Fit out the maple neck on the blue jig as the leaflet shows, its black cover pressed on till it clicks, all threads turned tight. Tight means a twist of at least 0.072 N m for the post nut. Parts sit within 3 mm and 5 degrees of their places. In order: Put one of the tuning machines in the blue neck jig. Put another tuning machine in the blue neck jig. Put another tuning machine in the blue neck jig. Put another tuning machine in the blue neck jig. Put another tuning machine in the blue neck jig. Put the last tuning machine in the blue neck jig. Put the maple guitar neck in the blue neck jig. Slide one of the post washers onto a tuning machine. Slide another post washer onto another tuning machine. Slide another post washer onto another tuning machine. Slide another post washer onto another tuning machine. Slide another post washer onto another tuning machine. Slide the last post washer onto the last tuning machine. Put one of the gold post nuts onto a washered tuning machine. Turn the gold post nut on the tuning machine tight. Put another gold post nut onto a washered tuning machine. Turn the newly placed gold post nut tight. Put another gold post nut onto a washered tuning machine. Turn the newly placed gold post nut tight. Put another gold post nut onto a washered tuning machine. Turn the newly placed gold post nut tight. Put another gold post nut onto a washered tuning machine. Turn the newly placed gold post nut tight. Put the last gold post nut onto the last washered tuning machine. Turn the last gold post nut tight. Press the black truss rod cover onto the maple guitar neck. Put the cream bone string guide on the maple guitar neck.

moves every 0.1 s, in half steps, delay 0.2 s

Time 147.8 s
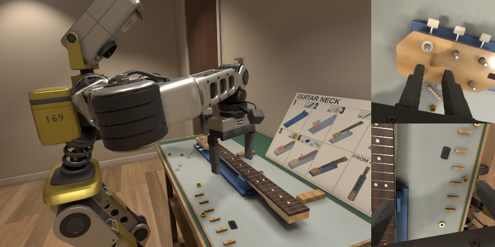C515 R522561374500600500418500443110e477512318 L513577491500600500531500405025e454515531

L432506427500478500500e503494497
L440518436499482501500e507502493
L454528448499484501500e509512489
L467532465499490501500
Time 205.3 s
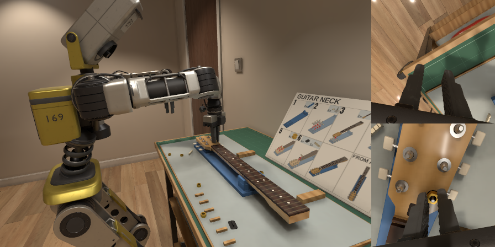C515 R526583478500600500575500566013e509511411 L472561552500600501587500451025e400509559

R501500501500614500500e497490506
R501500501499612499500
R501500501499612499500
R501500501501614499500
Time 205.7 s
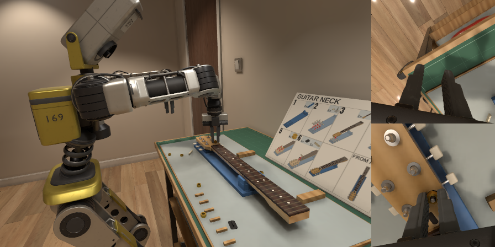C515 R526583478500600500599500485013e509509411 L472561552500600501587500451025e400510559

R501500501501614499500e497484503
R501500501500614500500
R501500501499614499500
R503500500499614499500
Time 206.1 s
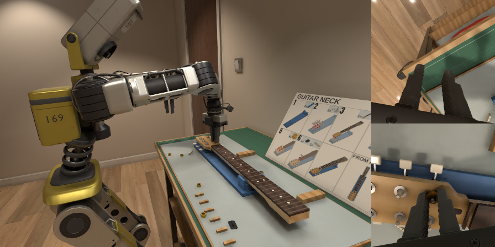C515 R526583478500600500552500415013e508507412 L472561552500600501587500451025e400510559

R501500499500612497500
R501500499501612499500
R501500499500614500500
R501500499499614501500
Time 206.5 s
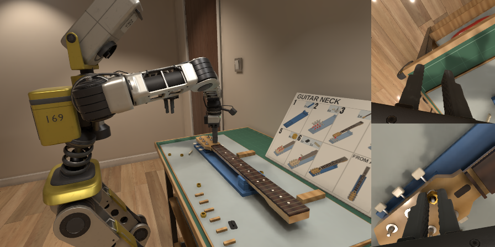C515 R526583479500600500468500405013e507504413 L472561552500600501587500451025e400510559

R500502500497614500500e488482514
R500502500499610499500
R500500500500574500500
R500500500500528500500
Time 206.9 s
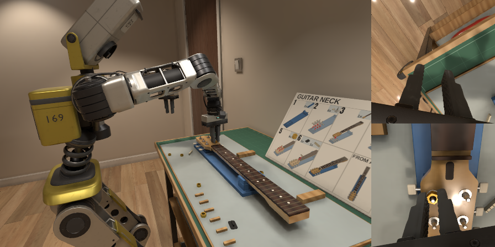C515 R526583479500600500407500464013e506501415 L472561552500600501587500451025e400510559

hold
R500500500500500500500
R500500500500500500510
R500500500500500500508
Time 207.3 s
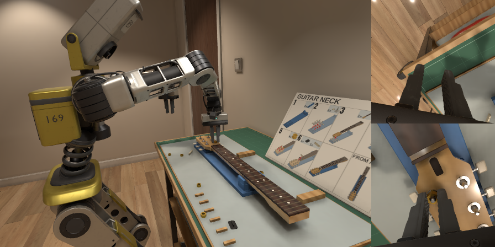C515 R526583479501600500400501496013e505500416 L472561552500600501587500451025e400510559

hold
hold
R500500500500496500500
R500500500500462500500
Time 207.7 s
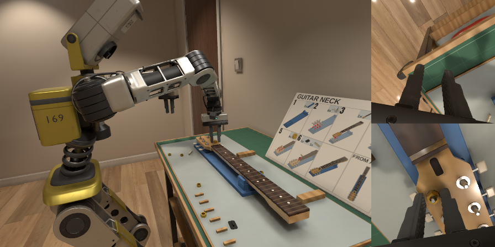C515 R526583479501600500400501496021e505500415 L472561552500600501587500451025e400510559

R500500500499420501500
R500502500499396501500
R501502499500392500500
R501500499500392500500
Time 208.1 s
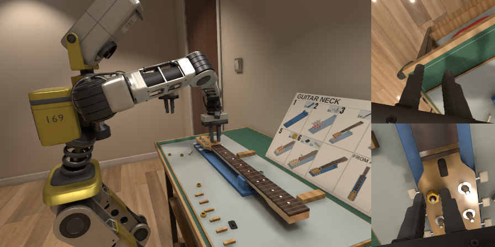C515 R526583479500600500406500466021e506501415 L472561552500600501587500451025e400510559

R499500499500390500500
R500500500500390500500
R500500500500392500500
R500500500500392500500
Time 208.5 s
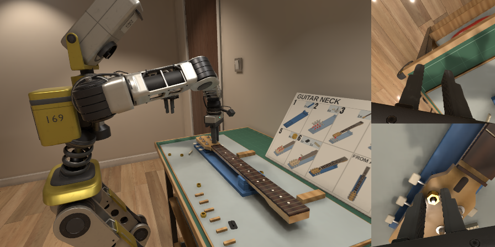C515 R526583478500600500463500407021e507504413 L472561552500600500587500451025e400510559

R500500500500392500500
R500500500500392500500
R500500500500390500500
R500500500500390500500
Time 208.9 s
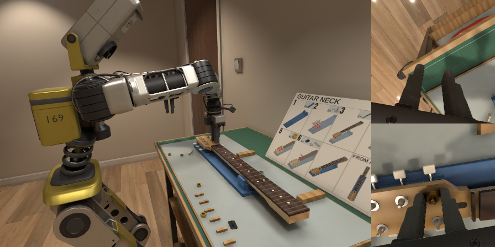C515 R526583478501600500544500410021e508507412 L472561552500600501587500451025e400510559

R500500500500392500500
R500500500499392501500
R500500500499392501500e499500499
R500500503500392500500
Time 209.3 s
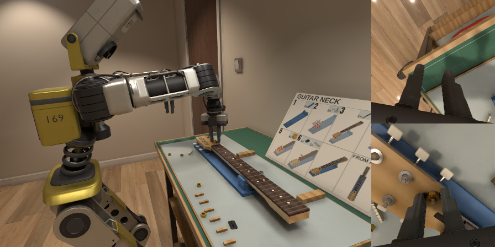C515 R526583478501600500596499472021e509509411 L472561552500600501587500451025e400510559

R500498500500390500500
R500500500500390500500
R500500500500394500500
R500500500500430500500
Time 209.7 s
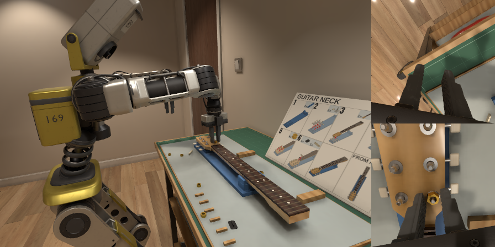C515 R526583478501600500585500553021e509510411 L472561552500600500587500451025e400510559

R500500500500474500500
hold
hold
R500500500499500501479
